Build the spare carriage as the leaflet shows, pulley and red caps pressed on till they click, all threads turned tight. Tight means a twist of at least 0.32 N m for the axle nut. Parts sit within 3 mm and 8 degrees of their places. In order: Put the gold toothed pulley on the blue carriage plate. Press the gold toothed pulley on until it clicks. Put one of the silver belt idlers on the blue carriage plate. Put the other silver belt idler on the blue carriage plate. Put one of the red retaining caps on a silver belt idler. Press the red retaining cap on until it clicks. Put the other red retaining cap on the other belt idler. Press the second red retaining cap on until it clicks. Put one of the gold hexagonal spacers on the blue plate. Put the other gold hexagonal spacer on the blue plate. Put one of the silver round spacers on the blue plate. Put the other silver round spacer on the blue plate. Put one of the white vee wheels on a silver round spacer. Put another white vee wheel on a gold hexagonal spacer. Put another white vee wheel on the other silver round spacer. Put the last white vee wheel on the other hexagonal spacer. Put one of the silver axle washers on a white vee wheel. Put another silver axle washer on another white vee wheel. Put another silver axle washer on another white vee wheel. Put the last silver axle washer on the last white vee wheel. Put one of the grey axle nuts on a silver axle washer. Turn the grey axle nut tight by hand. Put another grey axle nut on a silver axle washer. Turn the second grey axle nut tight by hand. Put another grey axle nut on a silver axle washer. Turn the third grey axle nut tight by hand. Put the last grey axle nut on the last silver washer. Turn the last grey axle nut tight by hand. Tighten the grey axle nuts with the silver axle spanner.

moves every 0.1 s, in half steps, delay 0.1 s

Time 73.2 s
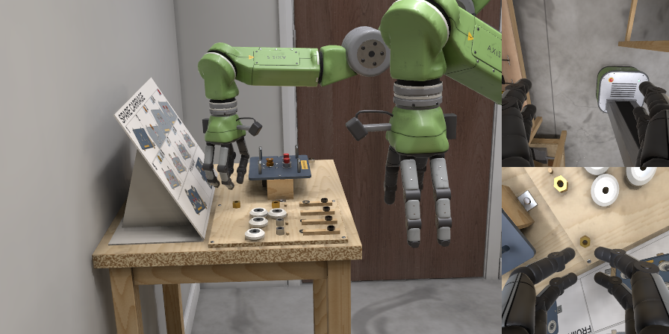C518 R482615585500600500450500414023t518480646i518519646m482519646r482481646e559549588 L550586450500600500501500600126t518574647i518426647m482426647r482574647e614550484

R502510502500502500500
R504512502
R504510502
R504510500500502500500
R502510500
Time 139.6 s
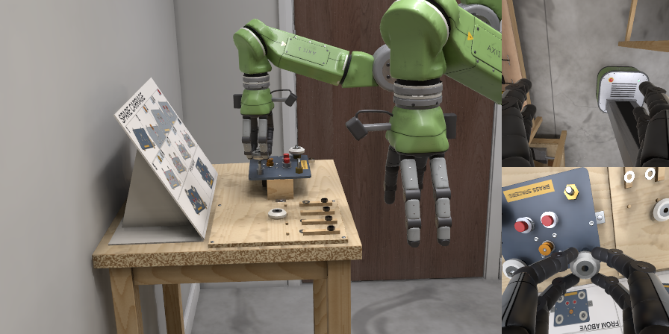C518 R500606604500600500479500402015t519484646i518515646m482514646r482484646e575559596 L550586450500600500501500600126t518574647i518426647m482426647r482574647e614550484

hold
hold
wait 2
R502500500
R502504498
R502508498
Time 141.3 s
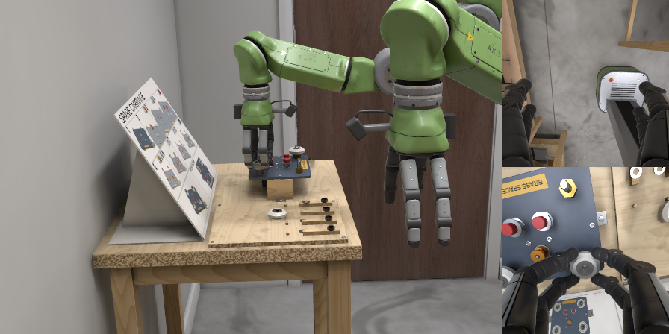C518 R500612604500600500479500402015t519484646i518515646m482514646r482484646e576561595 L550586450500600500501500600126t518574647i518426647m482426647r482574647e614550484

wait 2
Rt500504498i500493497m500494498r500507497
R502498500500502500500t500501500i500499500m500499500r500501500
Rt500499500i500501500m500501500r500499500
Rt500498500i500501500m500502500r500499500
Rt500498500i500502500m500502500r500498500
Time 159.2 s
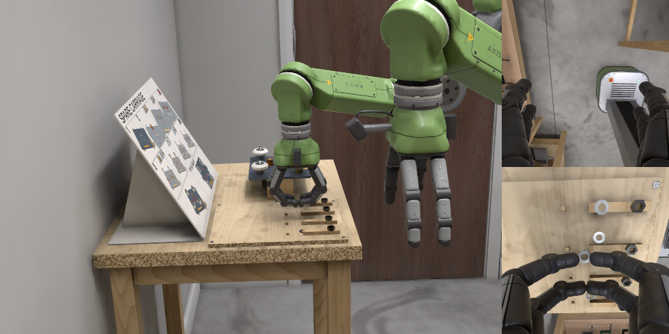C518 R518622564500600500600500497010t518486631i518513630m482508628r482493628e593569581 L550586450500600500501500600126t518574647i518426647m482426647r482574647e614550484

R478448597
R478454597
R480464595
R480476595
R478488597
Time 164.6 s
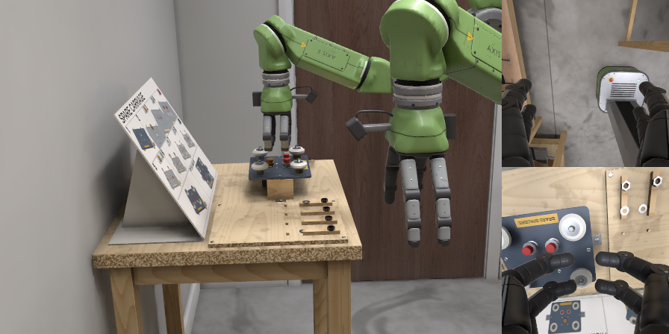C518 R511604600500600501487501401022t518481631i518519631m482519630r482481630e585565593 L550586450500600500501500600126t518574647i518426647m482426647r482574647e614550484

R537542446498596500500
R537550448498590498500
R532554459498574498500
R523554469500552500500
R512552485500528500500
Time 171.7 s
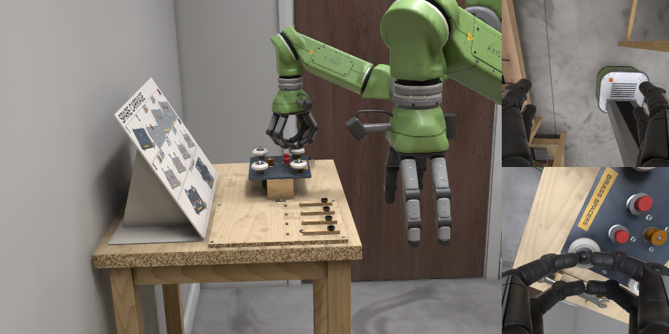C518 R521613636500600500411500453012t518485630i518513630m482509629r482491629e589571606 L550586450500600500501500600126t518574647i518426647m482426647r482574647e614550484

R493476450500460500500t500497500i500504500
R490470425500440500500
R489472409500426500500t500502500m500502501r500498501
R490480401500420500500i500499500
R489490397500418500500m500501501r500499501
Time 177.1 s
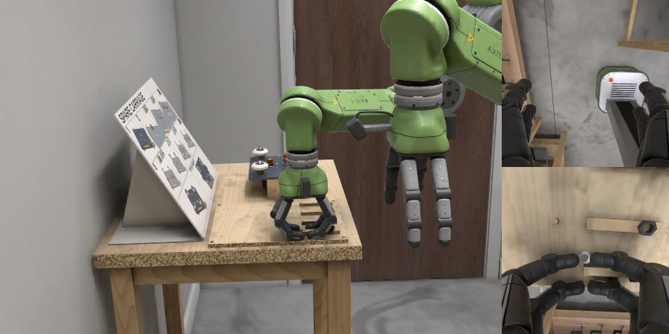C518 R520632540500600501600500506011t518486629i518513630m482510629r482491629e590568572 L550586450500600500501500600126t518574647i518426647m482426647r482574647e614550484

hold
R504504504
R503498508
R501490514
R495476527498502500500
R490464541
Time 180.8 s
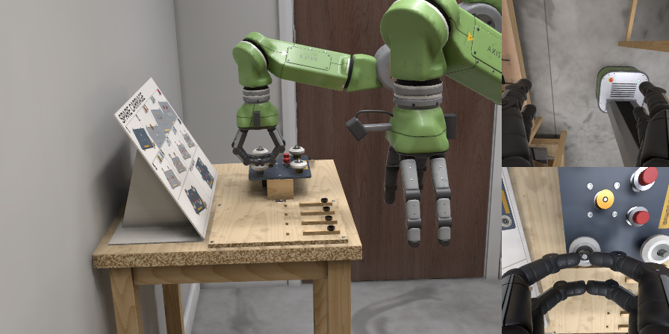C518 R500612599500600500600500497009t518487631i518512631m482508628r482493628e576558593 L550586450500600500501500600126t518574647i518426647m482426647r482574647e614550484

hold
hold
R502500500500502500500t500503499i500495498m500499500r500501500
R502500500500504500500t500501500i500499500
Rt500499500i500501500m500501500r500499500
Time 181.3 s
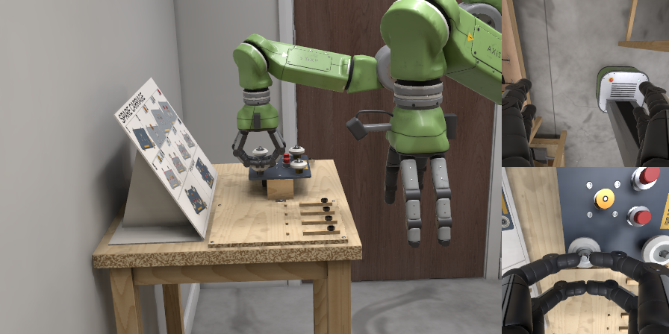C518 R500613599500600501600500496009t518487631i518512631m482507628r482493628e577559593 L550586450500600500501500600126t518574647i518426647m482426647r482574647e614550484

Rt500498500i500502500m500502500r500498500
Rt500497500i500503500m500503500r500497500
Rt500496500i500504500m500503500r500497500
R506494495498500500500t500493500i500507500m500507500r500492500
R513490487i500507500m500507501r500492501
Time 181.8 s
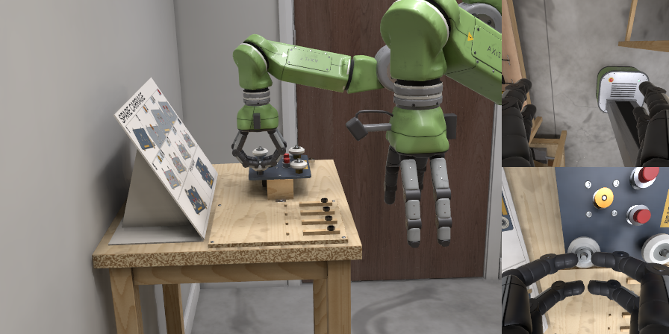C518 R500613599500600500600500495015t518484630i518515630m482510629r482490629e577559593 L550586450500600500501500600126t518574647i518426647m482426647r482574647e614550484

R523488469496498500500t500497501i500504501m500507502r500493502
R533490454492496501500t500501501i500500501r500496502
R540502444490494501500t500502500i500499500
R546518437490494499500
R546532437490494499500r500499500
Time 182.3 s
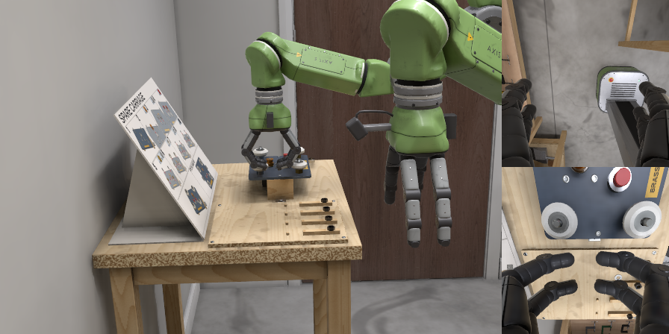C518 R508612588500600495600500499022t518481631i518519631m482518630r482482630e583562591 L550586450500600500501500600126t518574647i518426647m482426647r482574647e614550484

R544538437490494499500
R546542437490496499500
R546542437490496499500
R542540441490496501500
R535534452492496501500
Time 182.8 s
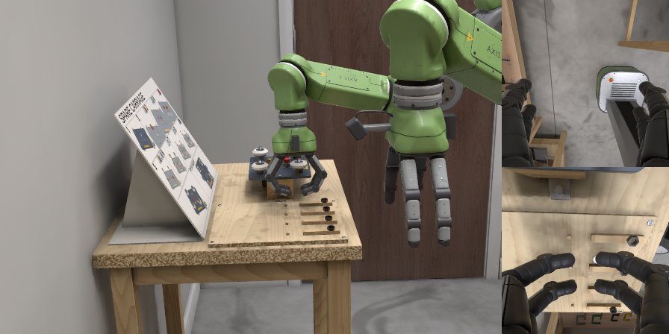C518 R518622573501599487600500503022t518482630i518519630m482518630r482482631e594570587 L550586450500600500501500600126t518574647i518426647m482426647r482574647e614550484

R525526469494496501500
R514518484
R505508493
R502502500498500500500
hold
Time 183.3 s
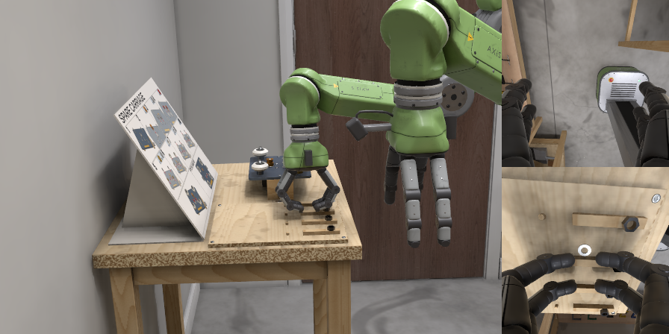C518 R524628565501599483600500505022t518482630i518519630m482518630r482482631e600573586 L550586450500600500501500600126t518574647i518426647m482426647r482574647e614550484

hold
R502498500
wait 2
R502504502
R502508504
R500510504
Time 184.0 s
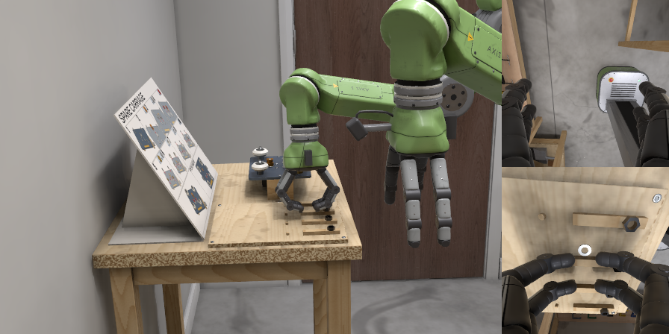C518 R524628565501598483600500505022t518482630i518519630m482518630r482482631e600573586 L550586450500600500501500600126t518574647i518426647m482426647r482574647e614550484

R500510502
R502508502
hold
hold
R502504502t500503500i500497500m500496500r500504500
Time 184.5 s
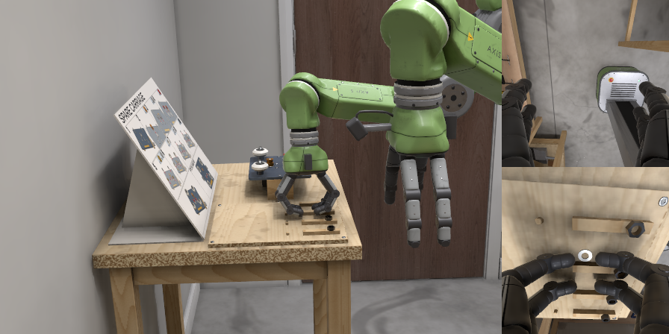C518 R524630565501598483600500505021t518482630i518519630m482518630r482482631e600573586 L550586450500600500501500600126t518574647i518426647m482426647r482574647e614550484

Rt500504500i500496500m500495500r500505500
R504504502i500496501r500505500
Rt500503501i500496501m500495500r500505500
R502504502i500496501m500496500r500504500
Rt500502501i500496501
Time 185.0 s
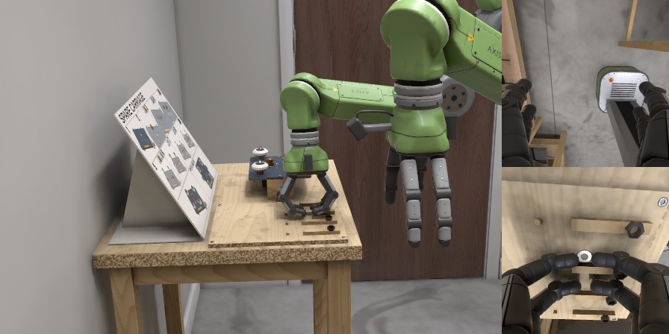C518 R524631565501599483600500505012t518486630i518514630m482512631r482488631e600573586 L550586450500600500501500600126t518574647i518426647m482426647r482574647e614550484

Rt500498501i500500501m500499500r500501500
Rt500500499i500497499m500497499r500503499
Rt500501499i500495498m500496498r500504498
Ri500496498r500504497
Rt500503500i500495499m500496498r500504498
hold
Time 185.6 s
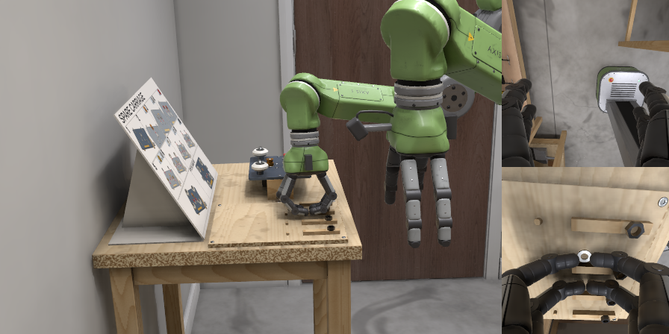C518 R524631565501599483600500505011t518486629i518513629m482508629r482492629e600573586 L550586450500600500501500600126t518574647i518426647m482426647r482574647e614550484

hold
R502502502
R502494502
R503482506
R500464522500502500500t500504498i500494497m500497499r500503499
R500452542i500495498m500499500r500501500
R501446564500504500500t500503498i500496498
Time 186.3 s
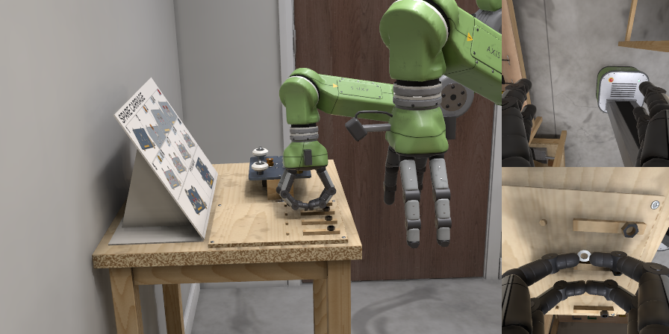C518 R524627567501599483600500505010t518486631i518512631m482507629r482493629e600573586 L550586450500600500501500600126t518574647i518426647m482426647r482574647e614550484

R500444580500506498500i500495498
R499444589500506498500t500504498m500498499r500502499
R499450589500506500500i500494497
R498458583500506500500m500497499r500503499
R499468570502506498500i500493497
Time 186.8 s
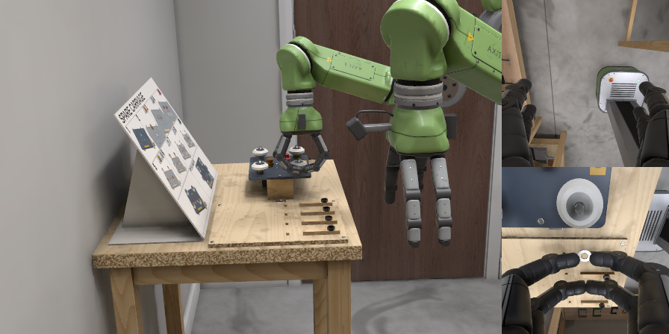C518 R523613587500598482600500500010t518487631i518513631m482507629r482493629e598568592 L550586450500600500501500600126t518574647i518426647m482426647r482574647e614550484

R501484546
R500496524i500494497m500498499r500502499
R501500510500500500500t501503499i500496498m500499500r500501500
hold
hold
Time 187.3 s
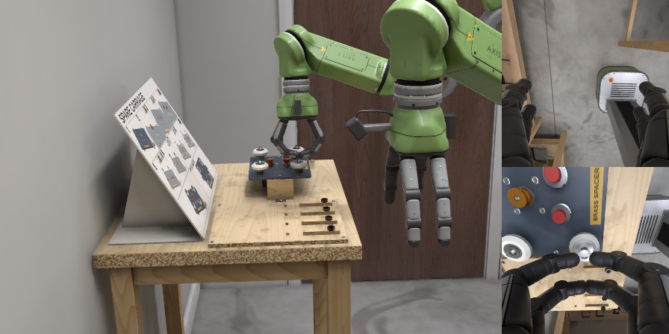C518 R522609598500598482600500497010t518487631i518512631m482507630r482494629e596565596 L550586450500600500501500600126t518574647i518426647m482426647r482574647e614550484

Rt500501501i500500501m500503501r500497501
hold
hold
hold
Rr500499500
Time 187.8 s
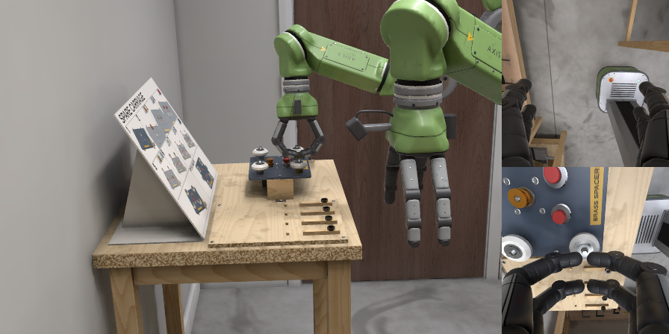C518 R522609598500598482600500497004t519490631i518510631m482509631r482491631e596565596 L550586450500600500501500600126t518574647i518426647m482426647r482574647e614550484

R502496500500502500500t500497500i500504500m500504500r500496500
R502490498502510500500t500491500i500509500m500510500r500490500
R500482496506528499500t500486500i500514500m500515500r500486500
R497474492512554499500t500484501i500517500m500517500r500483500
R495468490517576494500t500488501i500513500m500513500r500487500
R493466491517586490500
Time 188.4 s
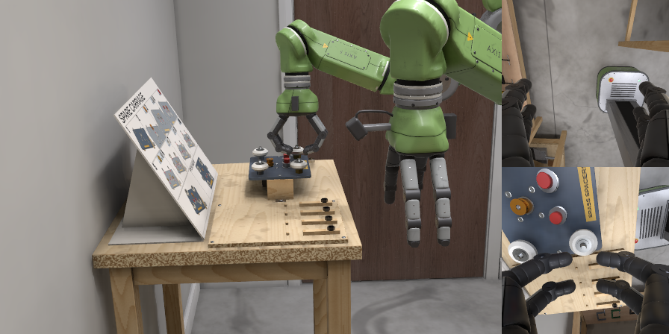C518 R522606597497599487597500476031t519476631i518523631m482523631r482477631e597566594 L550586450500600500501500600126t518574647i518426647m482426647r482574647e614550484

R491468491515578490500
R493476493509552493500
R500484496506526495500t500500499
R502490500502510498500
Rt500500499
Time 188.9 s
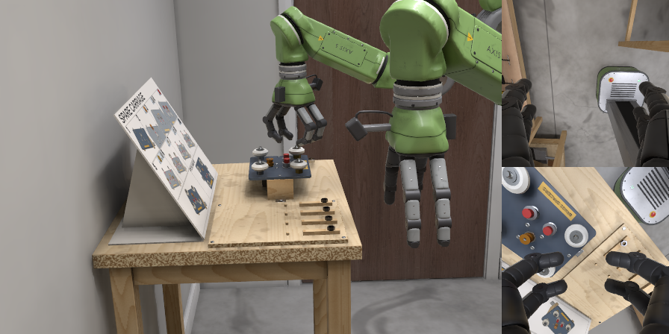C518 R520599596500600500570500429045t519469632i518530631m482530631r482470631e593562592 L550586450500600500501500600126t518574647i518426647m482426647r482574647e614550484

hold
hold
R501504492500502502500t500503500i500499500m500499500r500501500
R504510481500508502500t500508500i500493500m500493500r500507500
R508518459498518502500t500513500i500488500m500488500r500512500
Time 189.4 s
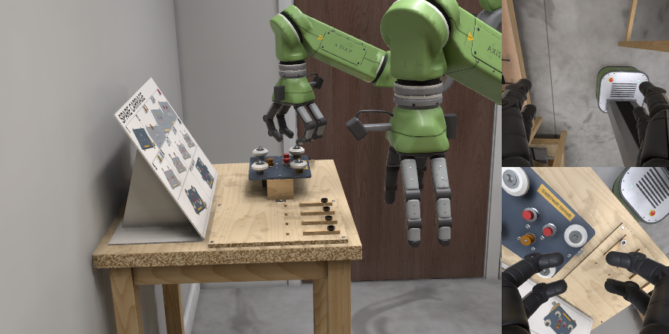C518 R520599595500600500568500427045t519470631i518530631m482531631r482470631e593562591 L550586450500600500501500600126t518574647i518426647m482426647r482574647e614550484

R510524437498526502500t500508500i500491500m500491500r500509500
R512530420498532502500t500500499i500497499m500497499r500502499
R513536414496536504500t500495500i500498500m500498500r500502500
R513542412496538504500t500499500i500497500m500497500r500503500
R513544412496536504500t500503500
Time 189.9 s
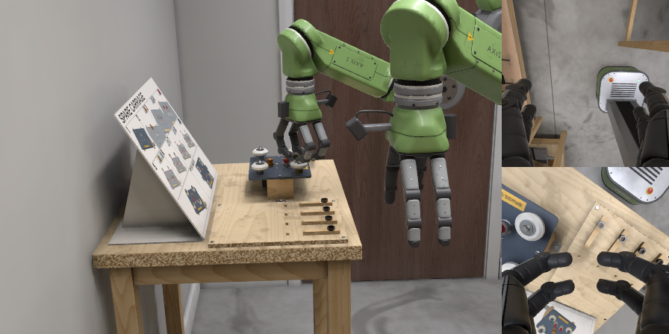C518 R522606578498600499548501412027t519478631i518521630m482521630r482479630e596570586 L550586450500600500501500600126t518574647i518426647m482426647r482574647e614550484

R513544414496536504500t500506500r500503500
R513546414496538504500t500503499i500497499m500497499r500503499
R513544414498538504500t500501500i500499500m500499500r500501500
R515540416498536504500t500500499i500498499m500498499r500502499
R514536424499532506500t500503499i500495498m500495498r500505498
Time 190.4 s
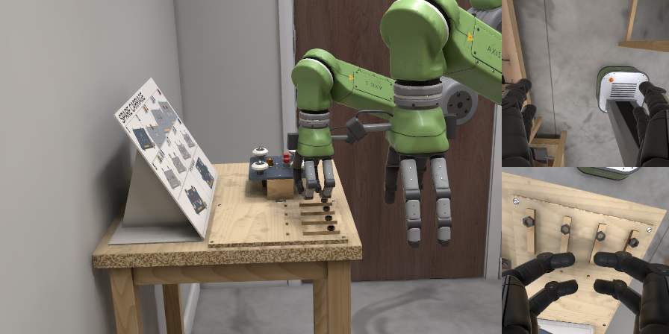C518 R526618555494600500516501401019t519482630i518517630m482517630r482483630e600576580 L550586450500600500501500600126t518574647i518426647m482426647r482574647e614550484

R513530434498528504500t500501500i500501500m500501500r500499500
R509522455498520504500i500502501m500502501r500498501
R506516479498510502500
R503508494
R502500500498502500500
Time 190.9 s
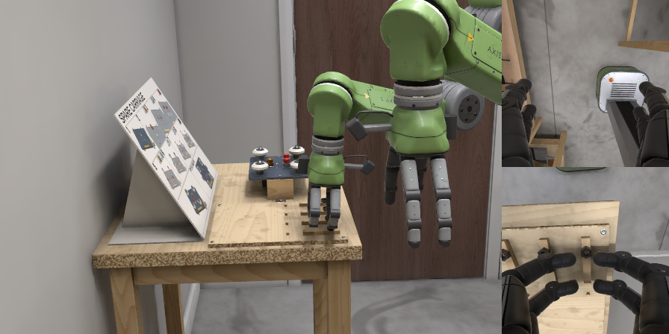C518 R528626540491600501495501400018t519483630i518517630m482517630r482483630e601577575 L550586450500600500501500600126t518574647i518426647m482426647r482574647e614550484

hold
hold
hold
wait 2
R500500504
hold
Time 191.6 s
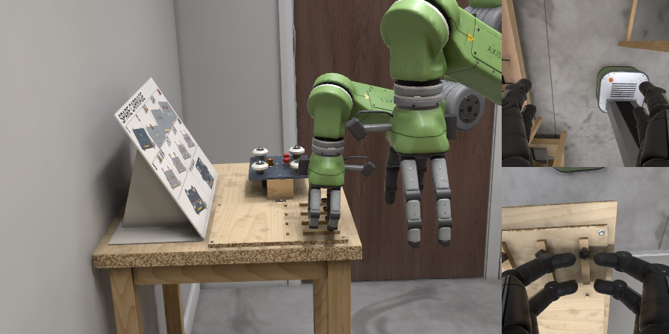C518 R528626540491600501494500400019t519483630i518517631m482517631r482483630e601577575 L550586450500600500501500600126t518574647i518426647m482426647r482574647e614550484

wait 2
R502500500500498500500
R502504498500496500500
R500508498500494500500
R500510500
R502512502
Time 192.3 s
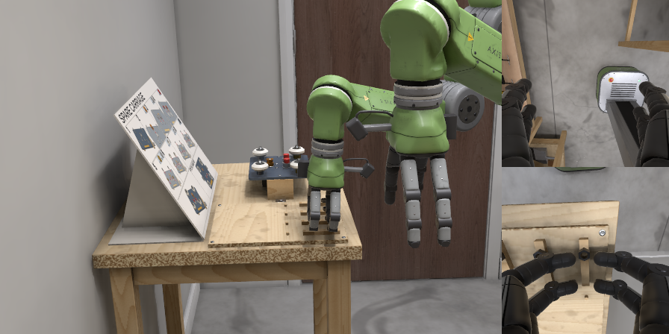C518 R528627540491600501496500400019t519483630i518517631m482517631r482483630e601577575 L550586450500600500501500600126t518574647i518426647m482426647r482574647e614550484

R502510502
hold
hold
Rt500501500m500499500
Rt500505500i500495500m500495500r500505500
R502500502
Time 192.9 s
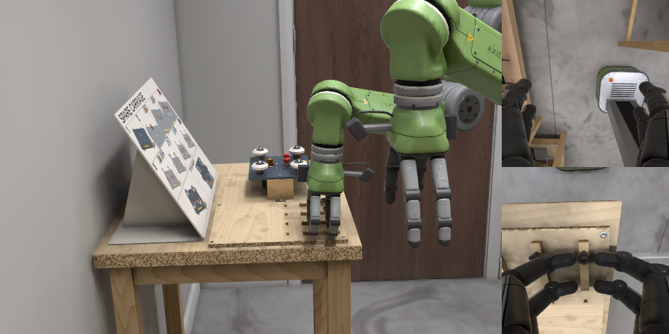C518 R528629540491600500497500400018t519483630i518517631m482517631r482483630e601577575 L550586450500600500501500600126t518574647i518426647m482426647r482574647e614550484

Rt500504500i500495500m500495500r500505500
Rt500503500i500498500m500496500r500505500
Rt500502498i500494497m500495497r500505497
Rt500508495i500485491m500487492r500512492
Rt500512491i500478485m500481486r500518487
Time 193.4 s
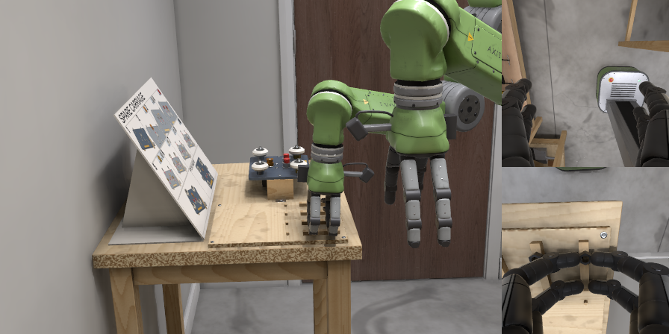C518 R528629540491600500497500400010t519488631i518513631m482510630r482490630e601578575 L550586450500600500501500600126t518574647i518426647m482426647r482574647e614550484

Ri500481487m500486490r500514491
Rt500513492i500481489m500487492r500513493
Rt500511494i500483491m500488494r500512494
R502496502498498502500i500484492m500489494r500510495
R502492504498496502500t499509495i500485493m500491495r500509496
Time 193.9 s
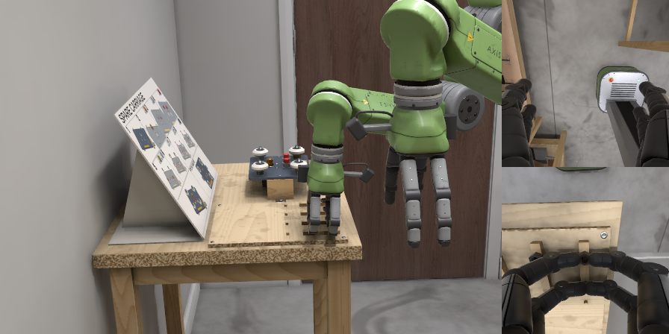C518 R528630540491600500497500400007t519488630i518511629m482506627r482495627e601578575 L550586450500600500501500600126t518574647i518426647m482426647r482574647e614550484

R499488514500484500500t499508495i500487493m500493495r500507496
R497482526502464500500t499507496i500489494m500494497r500505497
R496476543500440500500t500506497i500490495m500496498r500504498
R496470557500420500500i500491495r500503498
R497466565500412500500t501505497i500491496m500497498r500503499
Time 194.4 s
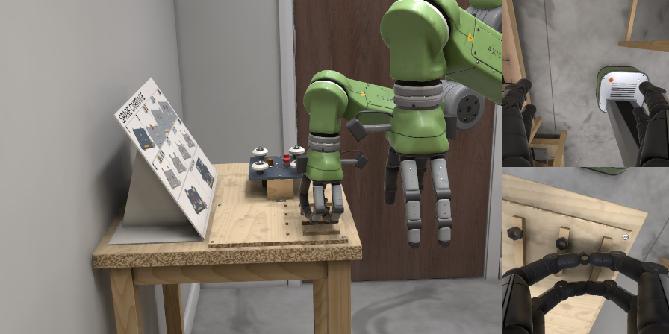C518 R527625546491600497530500405008t518488630i518511631m482506628r482494628e602578578 L550586450500600500501500600126t518574647i518426647m482426647r482574647e614550484

R497462569502406500500i500492496m500498499r500502499
R499462570502404500500t500505497
R501462572502406500500i500493496
R504464574502404500500r500502499
R504468576502404500500
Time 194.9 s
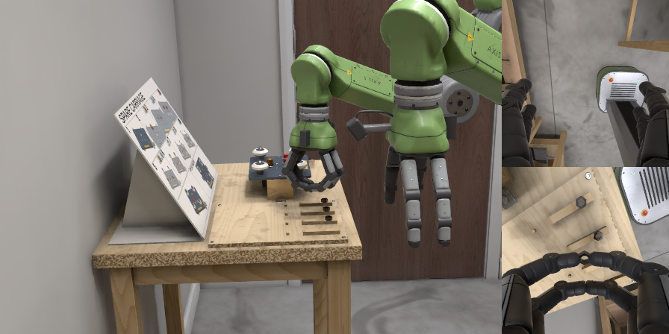C518 R526615565496600491591500459008t518488630i518512631m482506628r482494628e602576584 L550586450500600500501500600126t518574647i518426647m482426647r482574647e614550484

R504474578502404500500i500492496
R504480580502406500500
R505486584502406500500
R505490586502404500500
R504494582502410500500
